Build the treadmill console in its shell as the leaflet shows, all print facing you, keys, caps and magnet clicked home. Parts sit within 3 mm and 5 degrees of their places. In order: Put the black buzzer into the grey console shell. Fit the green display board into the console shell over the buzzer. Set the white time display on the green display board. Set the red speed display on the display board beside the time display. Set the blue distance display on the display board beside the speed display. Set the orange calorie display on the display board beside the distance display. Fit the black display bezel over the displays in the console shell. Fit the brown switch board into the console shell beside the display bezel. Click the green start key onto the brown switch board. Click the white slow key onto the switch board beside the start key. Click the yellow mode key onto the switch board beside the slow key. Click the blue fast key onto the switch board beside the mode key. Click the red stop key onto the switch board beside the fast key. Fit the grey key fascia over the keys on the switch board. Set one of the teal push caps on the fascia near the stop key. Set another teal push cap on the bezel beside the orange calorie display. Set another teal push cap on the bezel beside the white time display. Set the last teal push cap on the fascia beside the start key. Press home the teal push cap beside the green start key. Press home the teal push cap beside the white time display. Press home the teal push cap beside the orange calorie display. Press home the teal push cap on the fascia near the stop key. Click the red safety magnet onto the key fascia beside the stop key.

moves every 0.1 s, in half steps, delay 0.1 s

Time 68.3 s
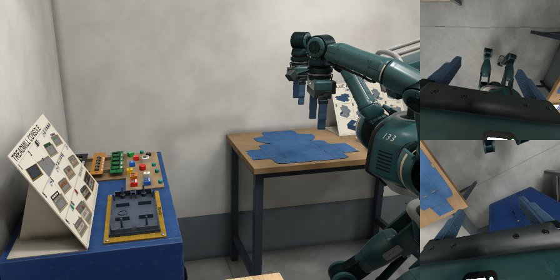C517 R582582631499600499496499400110e635551679 L577581543501600500504500600110e627549492

hold
R500498500 L500498500
R500490500e500490500 L500490500e500490500
R500478500e500478500 L500478500e500478500
R500470500e500468500 L500468500e500468500
R500462500e500462500 L500462500e500462500
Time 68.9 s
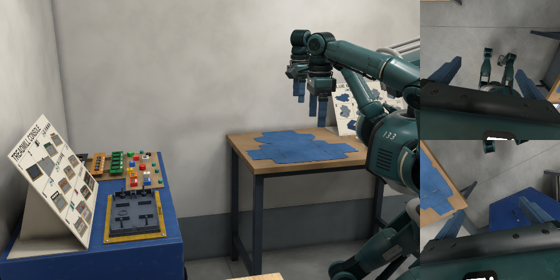C517 R582579631499600499496499400110e635549679 L577579543501600500504500600110e627547492

R500452500e499458498 L500454500e499458503
R500450500e499458498 L500452500e499458503
R500456500e499458498 L500454500e499458503
R500460500e500458500 L500458500e500460500
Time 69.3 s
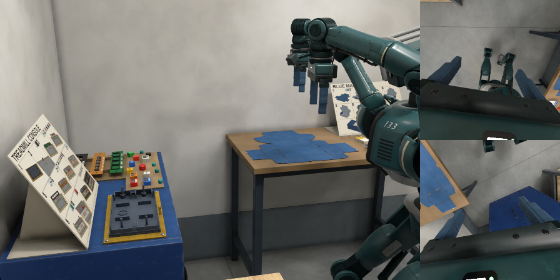C517 R582569631499600499496499400110e635540679 L577569543500600500504500600110e627538492

R500460500e500458500 L500460500e500460500
R500460500e500460500 L500460500e500460500
R500460500e500460500 L500462500e500460500
R500460500e500460500 L500460500e500460500
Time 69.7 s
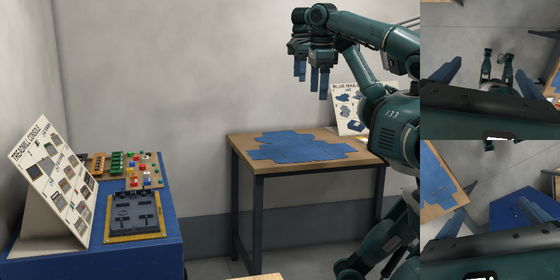C517 R582560631499600499496499400110e635531679 L577559543501600500504500600110e627529493

R500460500e500460500 L500458500e500460500
R500460500e500460500 L500460500e500460500
R500460500e500460500 L500462500e500460500
R500462500e500460500 L500462500e500460500
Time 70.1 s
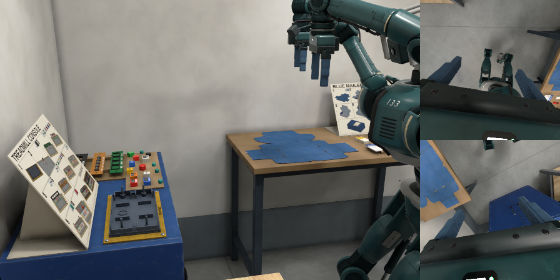C517 R582551631499600499496499400110e635522679 L577551543501600500504500600110e627520493

R500462500e500460500 L500462500e500460500
R500462500e500460500 L500462500e500460500
R500460500e500460500 L500460500e500460500
R500460500e500460500 L500460500e500460500
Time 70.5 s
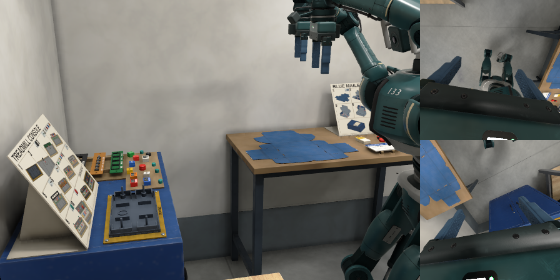C517 R582543631499600499496499400110e635513679 L577542543501600500504500600110e627511493

R500460500e500460500 L500460500e500460500
R500462500e498460501 L500460500e499460498
R500460500e498460501 L500460500e499460498
R500464500e501460502 L500464500e501460497
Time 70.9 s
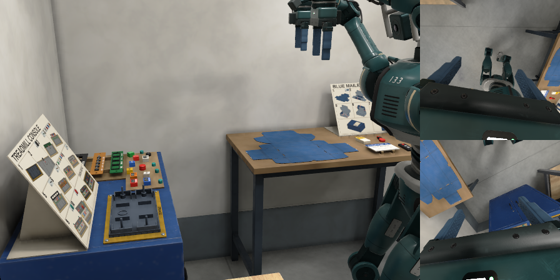C517 R582534631499600499496499400110e635504679 L577533543501600500504500600110e627502492

R500470500e502460503 L500472500e502460496
R500482500e500474504 L500482500e501474497
R500492500e499490503 L500490500e499488498
hold
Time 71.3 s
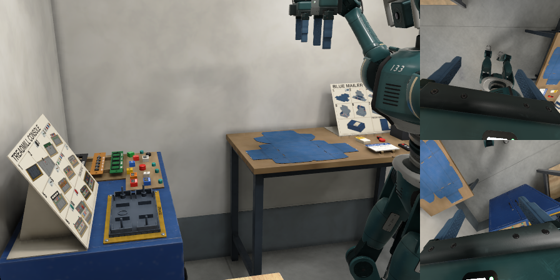C517 R582527631499600499496499400110e635496679 L577527543501600500504500600110e627494492

hold
hold
hold
R500498500 B503499503
B509496510
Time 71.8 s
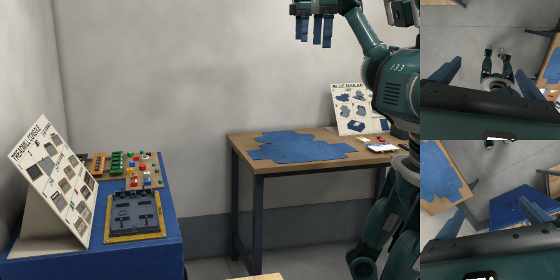C517 R582527631499600499496499400110e635496680 L577526543501600500504500600110e627494492

B517492518
B525488527
B532485534
B539483541
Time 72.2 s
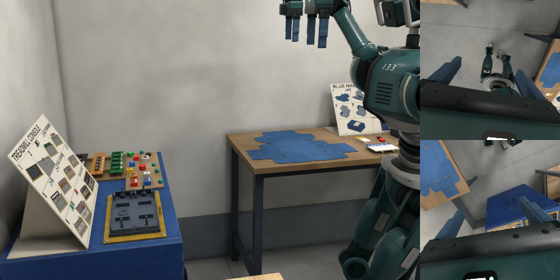C517 R571527629499600499503499400110e623496681 L571526541500600500498500600110e625494493

B545481547
B551478554
B554477557
B558476561
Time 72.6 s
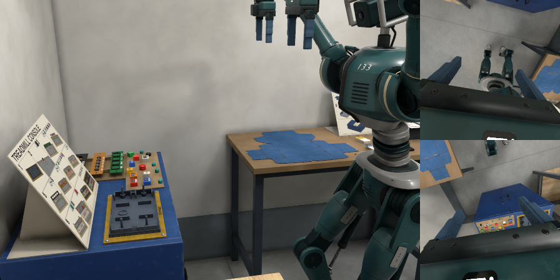C517 R544527622500600499518499402110e590496681 L558526535501600500483500598110e619494496

B561475565
B563474567
B563473567
B563474566
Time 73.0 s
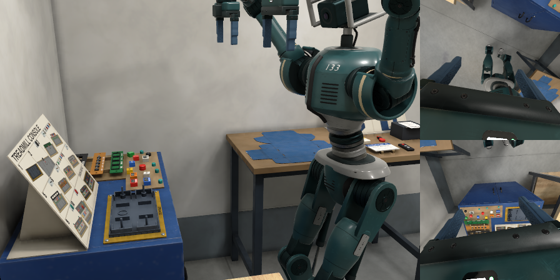C517 R511527607500600499537499407110e545496674 L542526524501600500463500593110e610494498

B563474566
B560475563
B556477560
B553478557
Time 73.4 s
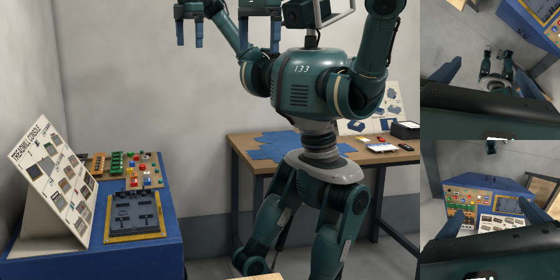C517 R481527585500600499555499417110e502496658 L529526510501600500445500584110e601494498

B548480551
B542482544
B535484538
B529486531
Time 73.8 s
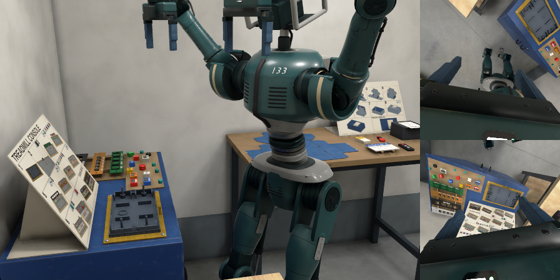C517 R463527565500600499567499426110e470496639 L521526498501600500433500575110e594494497

B522490524
B514494516
B506497507
hold
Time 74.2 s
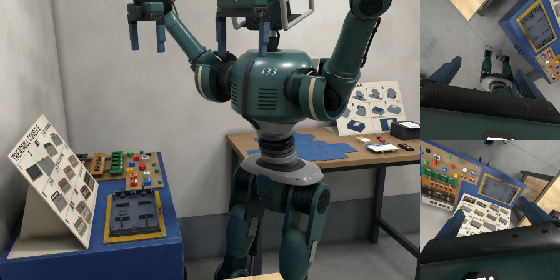C517 R456527555500600499572499431110e456496628 L518526492501600500429500570110e590494496

hold
hold
hold
hold
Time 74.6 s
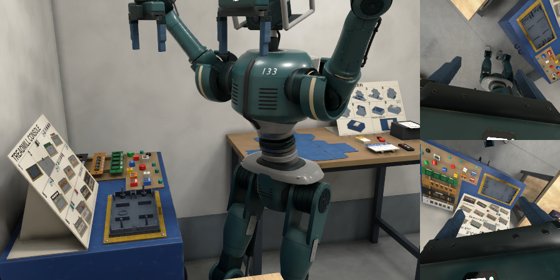C517 R456527556500600499572499430110e456496628 L519526493501600500429500570110e590494496

hold
R497518518500512500460
R494540539500524500460e475528544
R487558560500536500460e460548560
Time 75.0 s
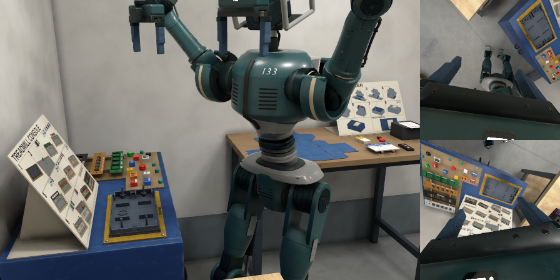C517 R456530559500600499567499426102e455497630 L519526493501600500429500570110e590494496

R485570571500544500460e458562573
R485574575500546500460e461572574
R488574576500548500460e464582572
R486576577500548500461e474586572
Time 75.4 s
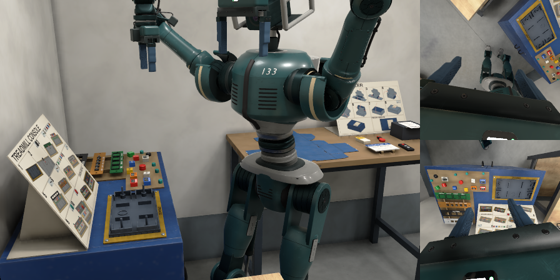C517 R452545574500600499540499408066e447510644 L519526493501600500429500570110e590494496

R485576575500548500500e482590570
R486576577502548499500e489596566
R485574575502548499500e497604563
R485574575500548500500e507614561
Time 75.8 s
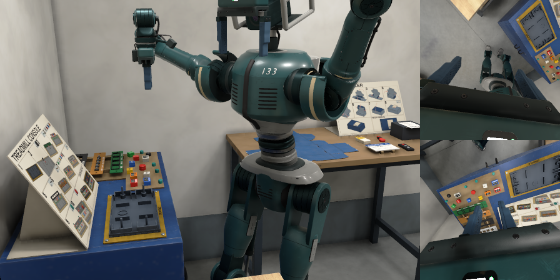C517 R449563591500600499504499400031e442530660 L519526493501600500429500570110e590494496

R486570572500546500500
R491554557503536501500
R495536538503524501500
R495530529500518500500
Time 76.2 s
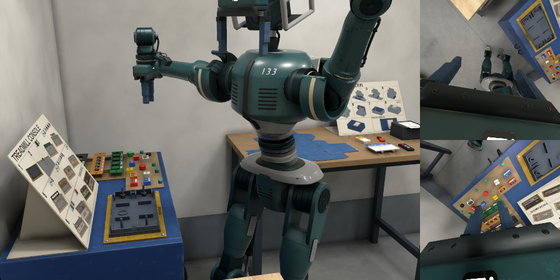C517 R446576605500600499473499404031e445553672 L519526493501600500429500570110e590494496

R494530528500518500500e526534526 Le499500498
R494530532500520500500e531524528
R492546547502528499500e550540542
R488564564500540500500e579544555
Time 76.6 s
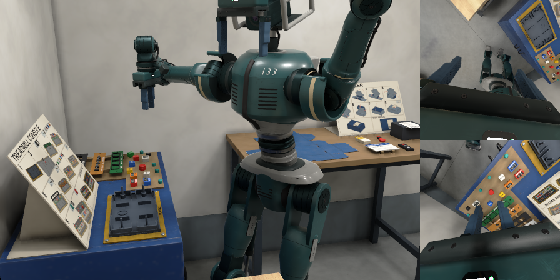C517 R445584612500600499459499409031e451561678 L519526493501600500429500570110e590494496

R487574574501546502500e599532561
R487576578501548502500e611512561
R486574577500548500500e607490551
R486572577500546500500e596470537
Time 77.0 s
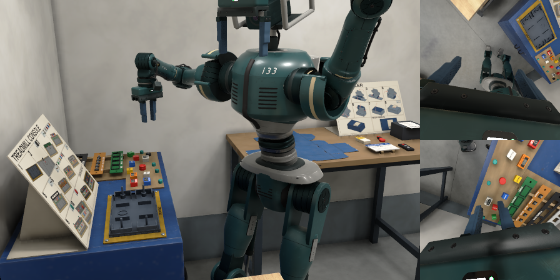C517 R442600628500600499430499429031e471568691 L519526493501600500429500570110e590494496

R485574578501546502500e584472526
R486576577501548502500e571492515
R486576577500548500500e560504510
R486576577500546500500e548506505
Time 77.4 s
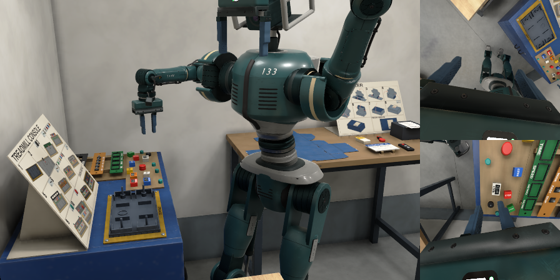C517 R438617645500600499409499459031e490564698 L519526493501600500429500570110e590494496

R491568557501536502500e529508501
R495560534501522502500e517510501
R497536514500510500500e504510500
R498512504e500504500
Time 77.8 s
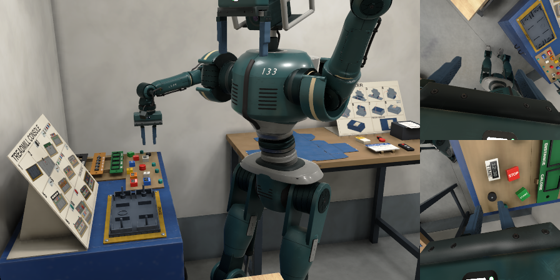C517 R436631655500600499402499482031e498566698 L519526493501600500429500570110e590494496

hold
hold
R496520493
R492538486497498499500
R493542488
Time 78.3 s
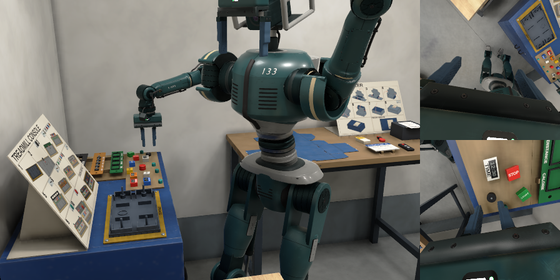C517 R435634655500600499402499482031e497566698 L519526493501600500429500570110e590494496

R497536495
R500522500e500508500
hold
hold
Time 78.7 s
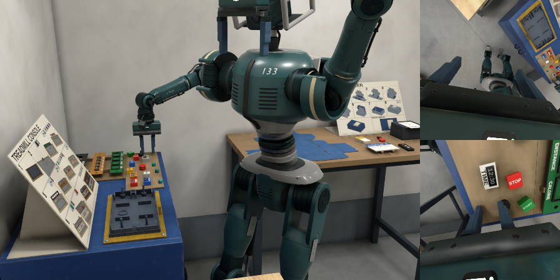C517 R434640653499600498402498481031e494567698 L519526493500600500429500570110e590494496

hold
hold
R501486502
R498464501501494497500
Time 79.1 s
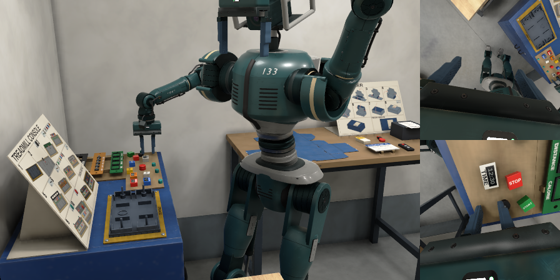C517 R434640653498600498402498481031e494568698 L519526493500600500429500570110e590494496

R485460498502468499500e485492498
R472468496502440499500e473490498
R467482497499434498500e466490495
R471494499499442498500e475494497
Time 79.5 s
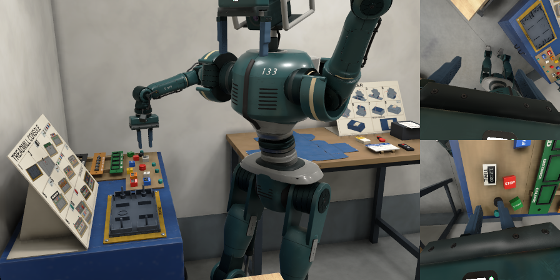C517 R431633653499600499409499458031e492565698 L519526493501600500429500570110e590494496

R481500500500464500500
hold
hold
hold
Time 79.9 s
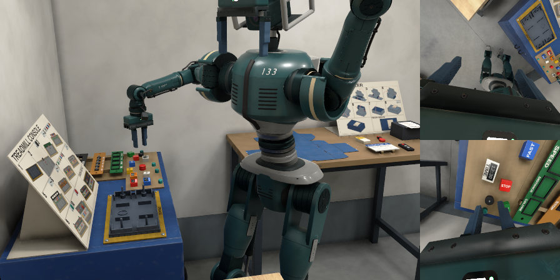C517 R427632653500600498425499434031e488565697 L519526493501600500429500570110e590494496

R501520502
R501538502
R501542502
R501538502e493508497
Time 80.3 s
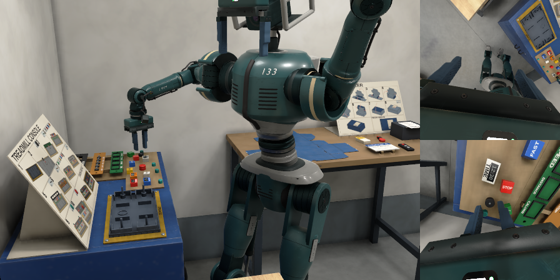C517 R427636653500600498424499435031e487564697 L519526493501600500429500570110e590494496

R502522499
hold
R500500500
hold
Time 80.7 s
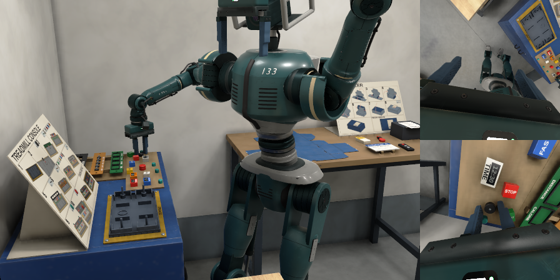C517 R427641653500600498424499435031e486565697 L519526493501600500429500570110e590494496

R500500500500500500487
hold
hold
hold
R500496500
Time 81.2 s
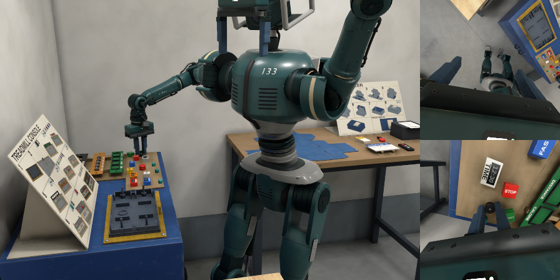C517 R427641653500600498424499435021e486565697 L519526493501600500429500570110e590494496

R500472500
R501448497
R500436474500504500500e498496501
R502440447500508500500e474502492
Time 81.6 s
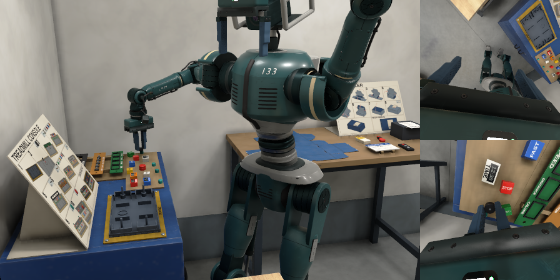C517 R427633652500600498424499435021e487564697 L519526493501600500429500570110e590494496

R503464418500510500500e448500485
R502490397500512500500e424496476
R503502390500512500500e412494468
R505502386500512500500e406492459
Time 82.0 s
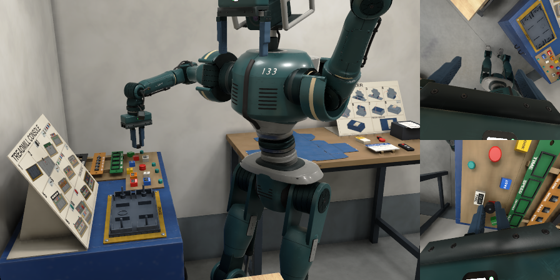C517 R428627633500600499419499441021e477564694 L519526493501600500429500570110e590494496

R506500388498514501500
R505502386497514499500
R505502386499514498500
R505500386500514500500
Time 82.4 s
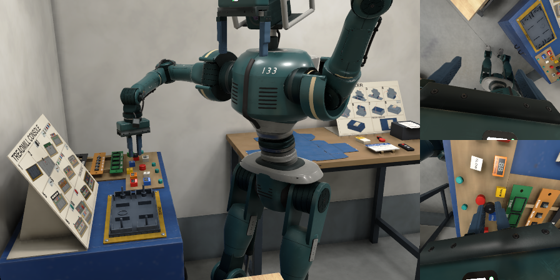C517 R430627608500600499414500450021e455560682 L519526493501600500429500570110e590494496

R507500390498512501500
R506500388497512499500
R505500386497514499500
R505500386500514500500
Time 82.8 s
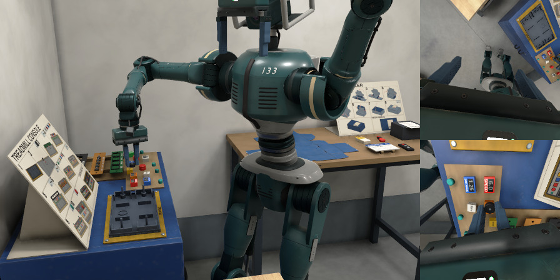C517 R431627584500600499409500459021e437555660 L519526493501600500429500570110e590494496

R507502390500512500500
R507500390498512501500
R505500391497512499500e482490391
R503500387499512498500
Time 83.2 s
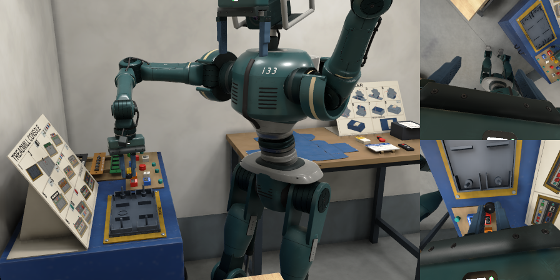C517 R433627559500600499405500468021e428553635 L519526493501600500429500570110e590494496

R503500387500514500500
R506502388498514501500
R507512397498512501500
R505524412500510500500
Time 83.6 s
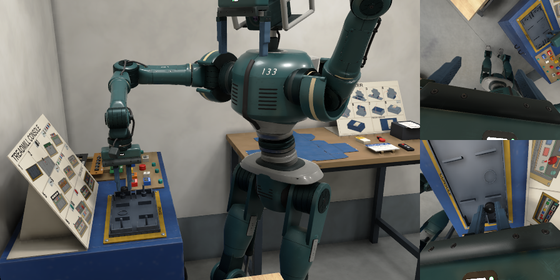C517 R434627534500600499402500478021e427552610 L519526493501600500429500570110e590494496

R503542444
R500554481
R497538499498500501500
hold
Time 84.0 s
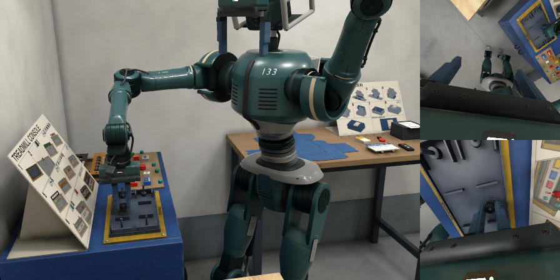C517 R435636524501600500402501482021e431558596 L519526493501600500429500570110e590494496

R498500501
hold
R498500501
R497506502
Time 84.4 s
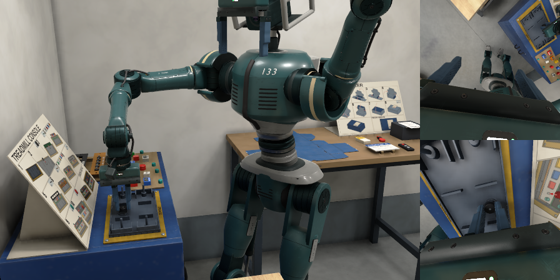C517 R435637524500600499402500482021e431559596 L519526493501600500429500570110e590494496

R495510503
R497512502
R498510501
R500506500
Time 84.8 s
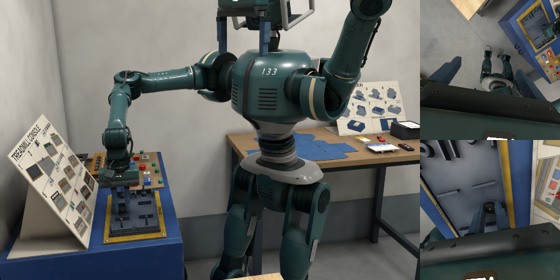C517 R434639525500600499402500482021e431560596 L519526493501600500429500570110e590494496

hold
hold
R500502500503500501534
hold
R500502500500500500500
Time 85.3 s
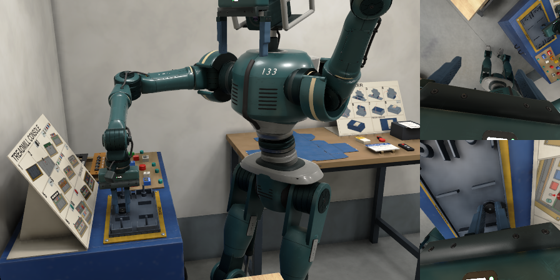C517 R434639525500600500402500482024e431560596 L519526493501600500429500570110e590494496

hold
hold
hold
hold
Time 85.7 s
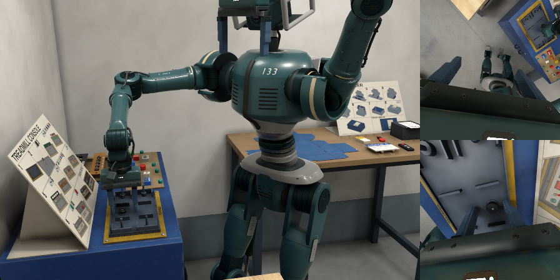C517 R435639525501600500402501481054e431560596 L519526493500600500429500570110e590494496

hold
R489486497
R489462497
R485438509
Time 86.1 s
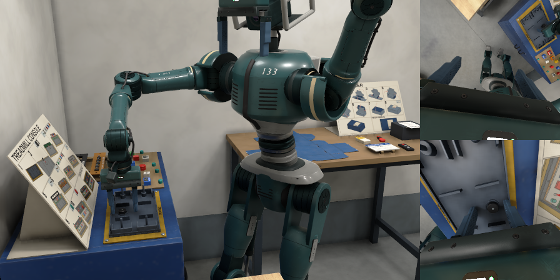C517 R435639525502600500402502481054e431560596 L519526493501600500429500570110e590494496

R489436535
R485454563e484466566
R480480585
R477498599500500500500
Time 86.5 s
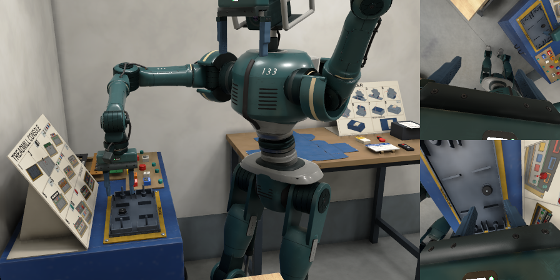C517 R432627532500600500402500482055e428553605 L519526493501600500429500570110e590494496

R476502602
R474502603
R474502603
R476502602
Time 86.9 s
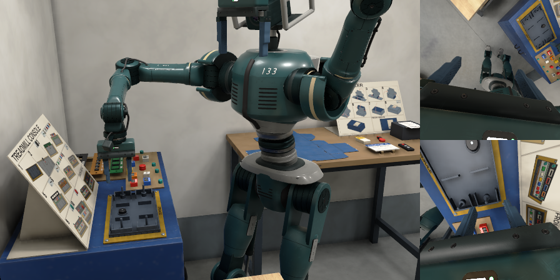C517 R426627555500600499402500482055e427552628 L519526493501600500429500570110e590494496

R475500605
R476500602
R476502602
R474502603
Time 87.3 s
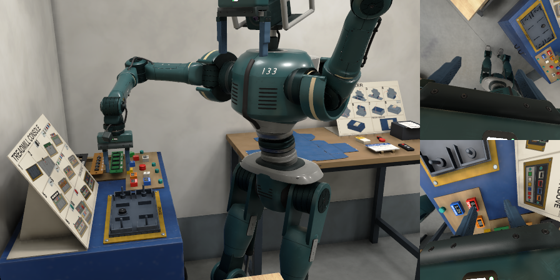C517 R421627577500600499402500482055e432554650 L519526493501600500429500570110e590494496

R474502603
R476500602
R476500602
R474502603
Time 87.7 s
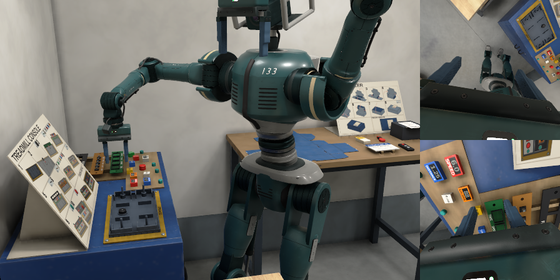C517 R415627600500600499402500481055e443557669 L519526493501600500429500570110e590494496

R475502605e560518555
R479504591e551520544
R483508572
R490508544
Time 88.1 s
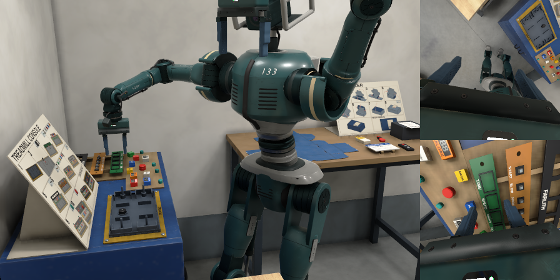C517 R409628622500600498402500481055e455561682 L519526493501600500429500570110e590494496

R494502518
hold
R500500500
hold
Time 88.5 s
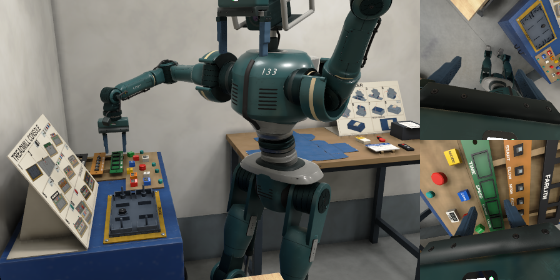C517 R408629628500600499402500481055e458561684 L519526493501600500429500570110e590494496

R502512499
R502532499
R500544500
R499546498
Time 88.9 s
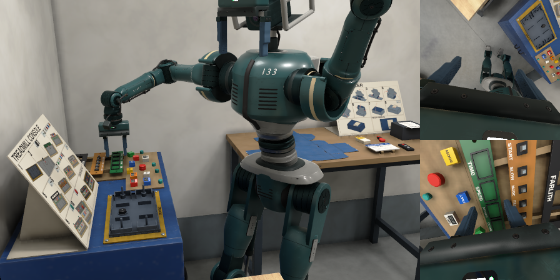C517 R408633628500600499402500482055e457561683 L519526493501600500429500570110e590494496

R500534500
R500514500
hold
hold
